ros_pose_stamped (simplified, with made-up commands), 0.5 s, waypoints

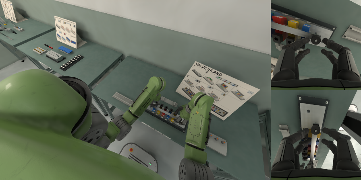R 452 -95 103, -2 10 -99, -99 -14 1, 35, tips 19 -25 147, 18 25 146, -18 25 146, -18 -25 147. L 470 118 102, 10 3 -99, -28 96 0, 34, tips 18 25 147, 18 -25 147, -18 -25 146, -18 24 147. Base. Camera 94 37 783, 49 30 -82, 52 -86 0
right_pose: {position: {x: 0.4520, y: -0.0949, z: 0.1031}, orientation: {x: -0.755, y: 0.653, z: 0.042, w: 0.032}}
right_gripper: {position: 0.0349}
right_thumb: {thumb_x: 0.0185, thumb_y: -0.0255, thumb_z: 0.1471}
right_index: {index_x: 0.0184, index_y: 0.0255, index_z: 0.1464}
right_middle: {middle_x: -0.0184, middle_y: 0.0245, middle_z: 0.1462}
right_ring: {ring_x: -0.0184, ring_y: -0.0246, ring_z: 0.1469}
left_pose: {position: {x: 0.4705, y: 0.1180, z: 0.1023}, orientation: {x: -0.143, y: 0.988, z: 0.005, w: 0.051}}
left_gripper: {position: 0.0342}
left_thumb: {thumb_x: 0.0185, thumb_y: 0.0251, thumb_z: 0.1466}
left_index: {index_x: 0.0184, index_y: -0.0250, index_z: 0.1469}
left_middle: {middle_x: -0.0184, middle_y: -0.0247, middle_z: 0.1465}
left_ring: {ring_x: -0.0184, ring_y: 0.0244, ring_z: 0.1467}
base: {forward: 0.0000, left: 0.0000, turn_left: 0.000}

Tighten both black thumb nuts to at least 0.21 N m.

right_pose: {position: {x: 0.4386, y: -0.1064, z: 0.1028}, orientation: {x: -0.986, y: 0.155, z: 0.054, w: 0.007}}
right_thumb: {thumb_x: 0.0185, thumb_y: -0.0258, thumb_z: 0.1470}
right_index: {index_x: 0.0184, index_y: 0.0257, index_z: 0.1463}
right_middle: {middle_x: -0.0184, middle_y: 0.0244, middle_z: 0.1458}
left_pose: {position: {x: 0.4576, y: 0.1305, z: 0.1020}, orientation: {x: -0.636, y: 0.770, z: 0.036, w: 0.041}}
left_gripper: {position: 0.0347}
left_index: {index_x: 0.0184, index_y: -0.0258, index_z: 0.1469}
left_middle: {middle_x: -0.0184, middle_y: -0.0248, middle_z: 0.1464}
left_ring: {ring_x: -0.0184, ring_y: 0.0239, ring_z: 0.1467}
base: {forward: 0.0001, left: 0.0000, turn_left: 0.000}
